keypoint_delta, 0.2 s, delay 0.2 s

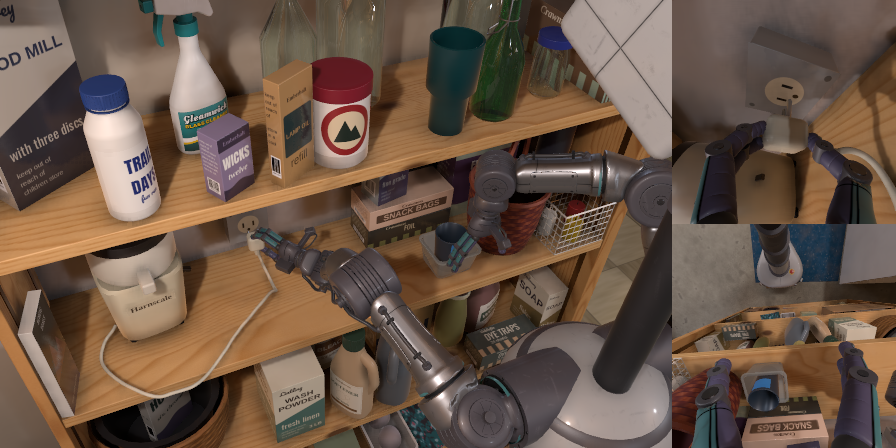R 245 743 752, 0 100 0, -92 0 -39, 83, tips 0 -50 96, 8 49 97, -8 49 97. L -144 838 887, -81 12 57, 21 97 10, 30, tips 0 23 95, 8 -18 96, -8 -20 96. Camera 927, 0 67 75, 100 0 0

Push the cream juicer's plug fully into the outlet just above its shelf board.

R500500501 L505499523481484476489513479t500463475i500531483m500535481
